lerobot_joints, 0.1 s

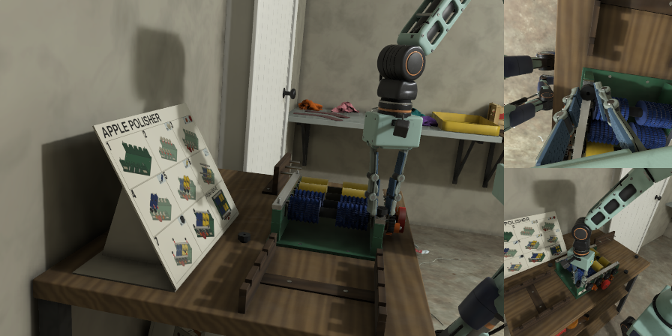R joints 3 21 31 124 -17 39 109, 380 166 117, 0 1 -100, 93 37 0, 26. Torso joints 366. Base. Camera 473 1152 400, 17 -96 -23, -98 -20 7
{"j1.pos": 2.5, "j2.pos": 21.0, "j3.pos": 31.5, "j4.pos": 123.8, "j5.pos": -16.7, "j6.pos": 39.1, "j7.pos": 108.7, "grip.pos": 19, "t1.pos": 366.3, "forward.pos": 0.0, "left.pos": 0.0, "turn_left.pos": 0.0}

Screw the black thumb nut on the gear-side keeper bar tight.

{"j1.pos": -4.1, "j2.pos": 19.8, "j3.pos": 23.7, "j4.pos": 123.5, "j5.pos": -12.2, "j6.pos": 38.6, "j7.pos": 134.0, "grip.pos": 12, "t1.pos": 366.4, "forward.pos": 0.0, "left.pos": -0.1, "turn_left.pos": 0.0}
